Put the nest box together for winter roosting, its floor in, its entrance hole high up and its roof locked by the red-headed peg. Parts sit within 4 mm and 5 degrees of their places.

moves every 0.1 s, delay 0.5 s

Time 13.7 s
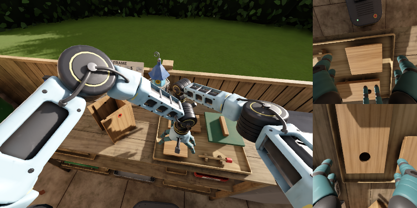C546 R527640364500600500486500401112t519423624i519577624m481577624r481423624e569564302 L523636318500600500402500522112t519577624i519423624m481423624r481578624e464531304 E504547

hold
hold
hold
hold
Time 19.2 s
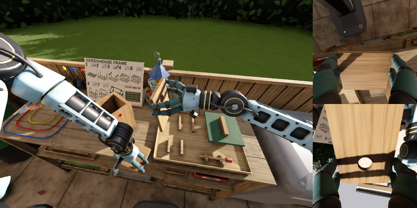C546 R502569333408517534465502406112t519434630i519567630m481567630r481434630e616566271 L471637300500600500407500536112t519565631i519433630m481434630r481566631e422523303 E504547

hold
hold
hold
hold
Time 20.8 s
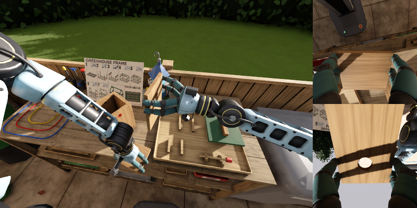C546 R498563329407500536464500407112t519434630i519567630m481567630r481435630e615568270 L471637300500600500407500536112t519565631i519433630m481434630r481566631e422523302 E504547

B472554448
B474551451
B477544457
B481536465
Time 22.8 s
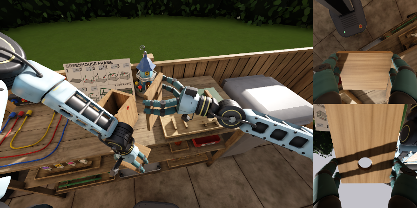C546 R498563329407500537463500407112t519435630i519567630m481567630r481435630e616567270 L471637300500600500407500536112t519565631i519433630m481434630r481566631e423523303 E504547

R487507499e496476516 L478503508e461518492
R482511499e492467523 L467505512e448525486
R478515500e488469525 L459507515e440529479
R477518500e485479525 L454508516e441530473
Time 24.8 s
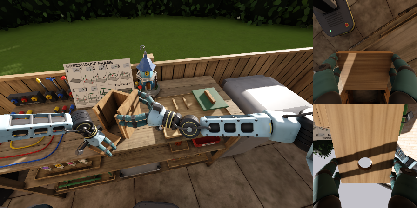C546 R475582330407500536464500407112t519435630i519567630m481567630r481435630e598560292 L429647319501600500407501537112t519565631i519433630m481434630r481566631e382549276 E504547

Li500547504m500547504r500460505
R502499498
R503499498 L502499499
hold
hold
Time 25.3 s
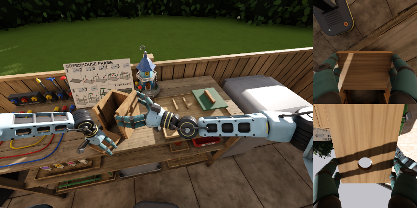C546 R474582330407500536464500407112t519435630i519567630m481567630r481435630e597560293 L429647321501600500407501537112t519565631i519433630m481434630r481566631e382549277 E504547

R502499499
hold
hold
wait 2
L502498501e500504501
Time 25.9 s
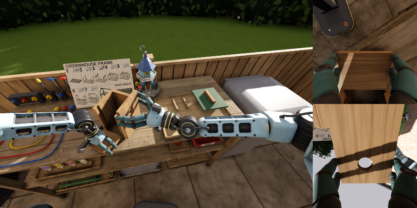C546 R474582330407500536464500407112t519435630i519567630m481567630r481435630e597560292 L429647321501600500407501537112t519565631i519433630m481434630r481566631e382549277 E504547

Re500501500 L503498504e501506502
L504499507e503507504
L505498510e505504508
L506499512501500500500e507504510
L508499516e508507511
L509499519
Ri500453504r500540504 L510499521
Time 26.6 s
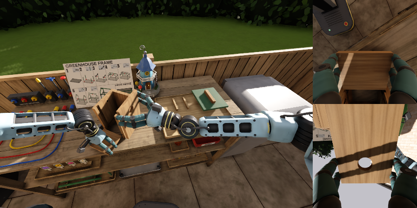C546 R474582330407500536464500407112t519435630i519567630m481567630r481435630e597560292 L429647321501600500407501537112t519565631i519433630m481434630r481566631e382550277 E504547

L510498521
L509498518
L507498513
hold
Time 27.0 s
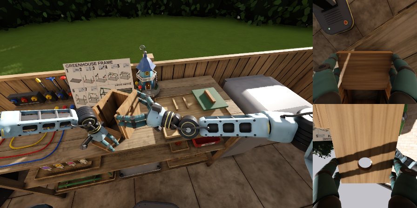C546 R474582330407500536464500407112t519435630i519567630m481567630r481435630e597560292 L431647326501600500407500536112t519565631i519433630m481434630r481566631e384551279 E504547

hold
L501499500
hold
hold
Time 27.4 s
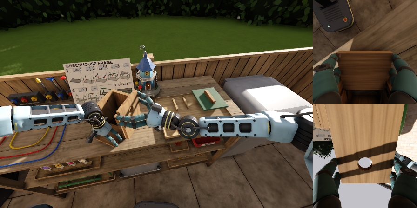C546 R474582330407500536464500407112t519435630i519567630m481567630r481435630e597560292 L433647332501600500407500537112t519565631i519433630m481434630r481566631e387553284 E504547

Lt500479505i500535506m500535506r500471506
Lt500493502i500512504m500512504r500490503
Lt500501500i500499500m500499500r500501500
Lt500503499i500497499m500497499r500503499
L499499495t500505498i500496498m500496498r500504498
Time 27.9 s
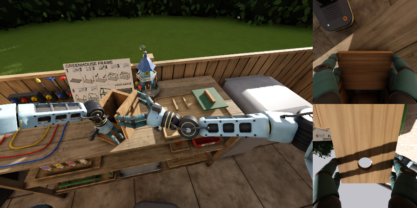C546 R474582330407500536464500407112t519435630i519567630m481567630r481435630e597560292 L434647334501600501407500537112t519566630i519433630m481434630r481566630e389553286 E504547

L497499490t500509495i500491495m500491495r500509495
L493500480t500507496i500494496m500493496r500507496
L490500472m500496497r500504497
L487500466499500501500t500500499m500499499r500501499
L487500464t500499500
L489500469
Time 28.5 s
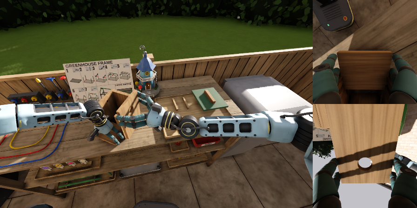C546 R474582330407500536464500407112t519435630i519567630m481567630r481435630e597560292 L434647334501600501407500536112t519570629i519430629m481430629r481570629e388553285 E504547

L493500477
L496499486
hold
L500499497500499500500
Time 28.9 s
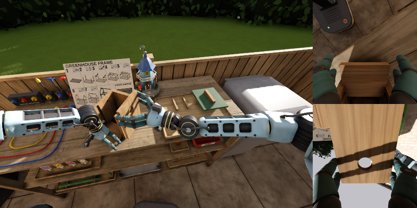C546 R474582330407500536464500407112t519435630i519567630m481567630r481435630e597560292 L431647326500600501407500536112t519575625i519425626m481425626r481575626e384553280 E504547

hold
Rm501453504r501539505
hold
Lt500496503i500506504m500506504r500495504
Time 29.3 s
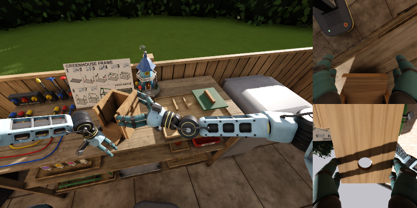C546 R474582330407500536464500407112t519435630i519567630m481567630r481435630e597560292 L428647319500600500407500536112t519575625i519424625m481425626r481575626e381553274 E504547

L501500499501500500500t500490506i500512506m500512506r500489506
L501500499503500499500t500490505i500512505m500512505r500488505
L501500499507500497500t500489503i500512503m500512503r500487503
L501500500510500496500t500489501i500512501m500513501r500489501
L501501501511500496500t500488500i500513500m500513500r500488500
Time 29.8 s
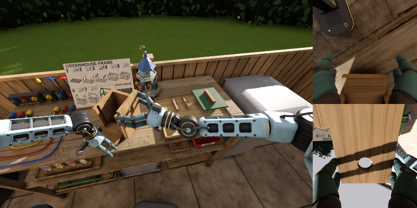C546 R474582330407500536464500407112t519435630i519567630m481567630r481434630e597560292 L428647319500600500407500536112t519575626i519425625m481425626r481575626e380553273 E504547

L502501502510501496500t500489500i500512500m500511500r500489500
L502500504508500497500t500489500i500512500m500511500r500489500
L504500506t500489500i500512500m500511500r500489500
L504499508503500499500t500489500i500512500m500511500r500489500
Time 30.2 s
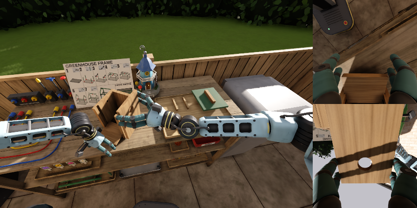C546 R474582330407500536464500407112t519435630i519567630m481567630r481434630e597560292 L428648319502600504407500536108t519562631i519438631m481438631r481562631e380553271 E504547

L506499510t500489500i500512500m500511500r500489500
L506499512t500489500i500512500m500511500r500489500
L507499514t500488500i500512500m500512500r500489500
L508499517t500488500i500512500m500512500r500488500
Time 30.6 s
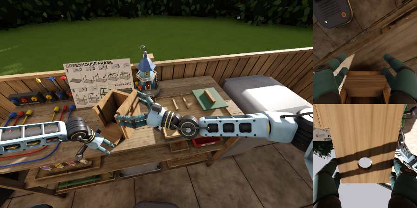C546 R474582330407500536464500407112t519435630i519567630m481567630r481434630e597560292 L429648320506599515407500536079t519548631i519452631m481452631r481549631e378554267 E504547

L509499518t500488500i500512500m500512500r500488500
L509499519t500487500i500512500m500513500r500487500
L509499519t500494500i500508500m500512500r500487500
L509499519t500494500i500506500m500506500r500494500
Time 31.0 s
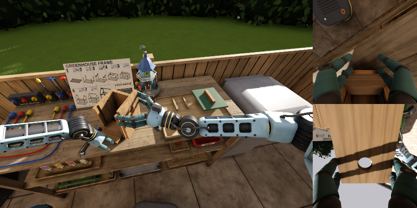C546 R474582330407500536464500407112t519435630i519567630m481567630r481434630e597560292 L430648324506598516407500536052t519534631i519466631m481464631r481536632e379554269 E504547

L509499519t500499499i500502499m500503499r500497499
L509499519t500493498i500509497m500508497r500492497
L509499520t500488495i500517493m500517493r500483493
L509499518t500484494i500523490m500523490r500477490
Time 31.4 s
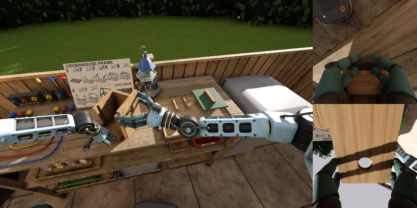C546 R474582330407500536464500407112t519435630i519567630m481567630r481434630e597560292 L432648330506598516407500536023t519519631i519480631m481478632r481523632e381554275 E504547

L508499516t500504502i500496502m500496502r500503502
L507499513
L506499511
L504499508
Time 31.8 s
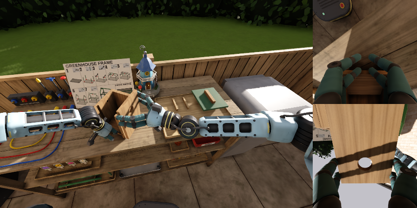C546 R474582330407500536464500407112t519435630i519567630m481567630r481434630e597560292 L435648336506598516407500536011t519514630i519486630m481486630r481515630e384555280 E504547

L503499505
hold
hold
R501499499 Lr500502500
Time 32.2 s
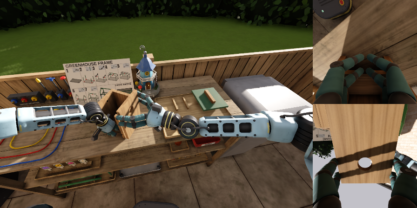C546 R474582330407500536464500407112t519435630i519567630m481567630r481434630e597560292 L437648342506598516407500536009t519513631i519489630m481488630r481512630e388555284 E504547

hold
hold
L499497496501500500500t500507500i500492501m500490501r500510501
L496495488502500499500m500489501r500511501
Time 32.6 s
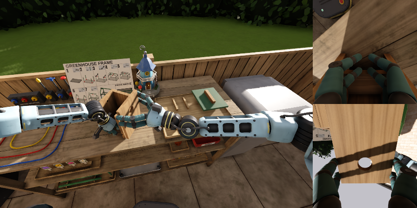C546 R474582330407500536464500407112t519435630i519567630m481567630r481434630e597560293 L438648344506598516407500536013t519515631i519486631m481486631r481514631e389555286 E504547

Rt499531505i501452504m501453504r501538505 L491492476503500499500i500493500m500488500r500511500
L487487465504500499500i500497500m500496500r500504500
L487476461503500499500m500499500r500502500
L490463463r500501500
L497447473499500500500m500502500r500499500
L503434483496500502500r500498500
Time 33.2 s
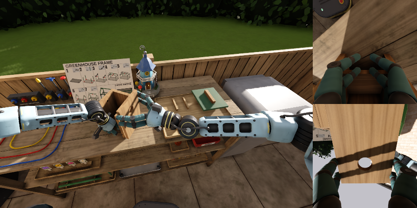C546 R474582330407500536464500407112t519435630i519567630m481567630r481434630e597560292 L437648343507598517407500536023t519520631i519481631m481480631r481520631e388555285 E504547

L510424491494500503500
L515420495492500503500e503480506
L519418497492500503500e508477516
L522418498492501503500e513472523
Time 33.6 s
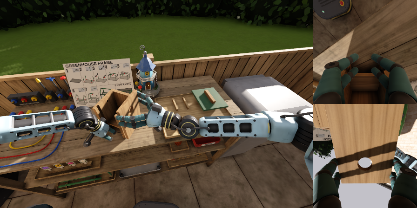C546 R474582329407500536464500407112t518435630i519567630m481567630r481434630e597560292 L434641332508598521407500536028t519522631i519478631m481476631r481524631e380553273 E504547

L524418499492501503500
L524417499492500503500
L525417500492500503500
L527419500493500503500
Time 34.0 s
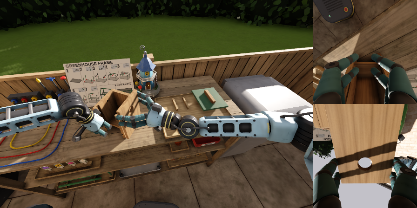C546 R474582330407500536464500407112t518435630i519567630m481567630r481434630e597560292 L435619328506599516406500535028t519522631i519478631m481478631r481522631e378549268 E504547

L535427501494500502500
L545437501e538464531
L556456498
L561475493
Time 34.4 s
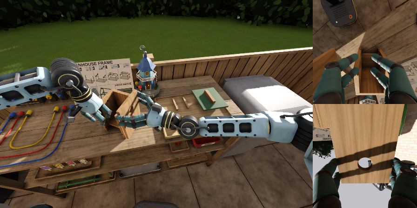C546 R474582330407500536464500407112t518435630i519567630m481567630r481434630e597560292 L442594328503600508407500536028t519522631i519478631m481478631r481522631e382540274 E504547

L555498490
L541514489
L525524491
L512527494
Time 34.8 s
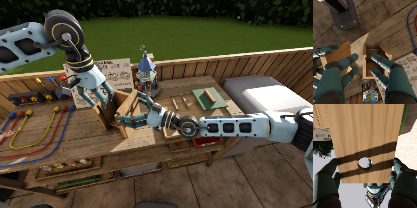C546 R474582330407500536464500407112t518435630i519567630m481567630r481434630e597560292 L451570329500600502406500535028t519522631i519478631m481478631r481522631e391530284 E504547

L504523497
L501517498
hold
hold
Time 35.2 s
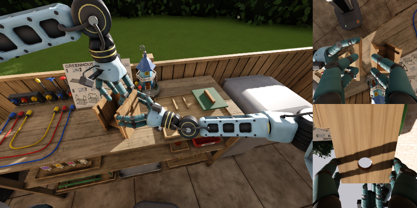C546 R474582330407500536464500407112t518435630i519567630m481567630r481434630e597560292 L468566327499600501406499535028t519522631i519478631m481478631r481522631e401524292 E504547

hold
hold
hold
L500500498500501500500t500494500i500506500m500506500r500495500
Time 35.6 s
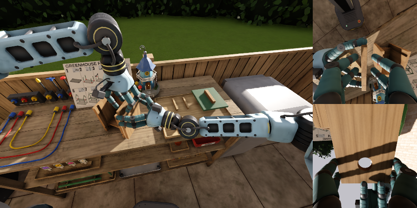C546 R474582330407500536464500407112t518435630i519567630m481567630r481434630e597560292 L471574326500600501407500536028t519522631i519478631m481478631r481522631e402526294 E504547

hold
Lt500494500i500506500m500506500r500495500
L500499499500500500500t500494500i500506500m500506500r500495500
Lt500494500i500506500m500506500r500495500
Lt500494500i500506500m500506500r500495500
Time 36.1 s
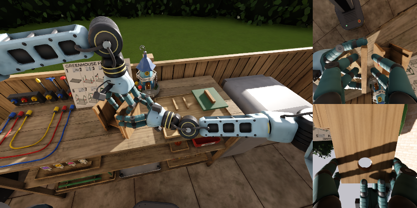C546 R474582330407500536464500407112t518435630i519567630m481567630r481434630e597560292 L471575326500600501407500536028t519522631i519478631m481478631r481522631e402527294 E504547

Lt500494500i500501500m500501500r500495500
Lt500499499i500500499m500500499r500495500
Lt500500499r500497500
Lt500489495i500518492m500518492r500487494
